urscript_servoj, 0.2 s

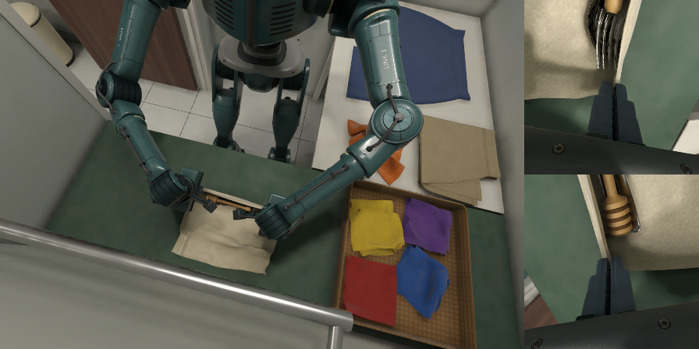R joints 51 19 -59 75 65 -104 -36, 451 -107 825, -30 4 -95, 94 -12 -30, 2. L joints 81 19 -107 66 101 -82 -52, 480 129 829, -31 5 -95, -94 12 31, 2. Torso joints 420. Base. Camera 638 89 1530, -36 -2 -93, -17 99 5
servoj([0.8951, 0.3363, -1.0360, 1.3143, 1.1415, -1.8192, -0.6212]) # right
rq_move(251) # right
servoj([1.4058, 0.3346, -1.8726, 1.1519, 1.7700, -1.4342, -0.9104]) # left
rq_move(250) # left
set_torso([0.420])
set_base([0.000, 0.000, 0.0000])

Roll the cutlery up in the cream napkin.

servoj([0.9206, 0.3048, -1.0338, 1.2248, 1.1637, -1.8392, -0.6632]) # right
rq_move(255) # right
servoj([1.3937, 0.2854, -1.8646, 1.0451, 1.7951, -1.4860, -0.9650]) # left
rq_move(242) # left
set_base([0.000, 0.000, 0.0001])
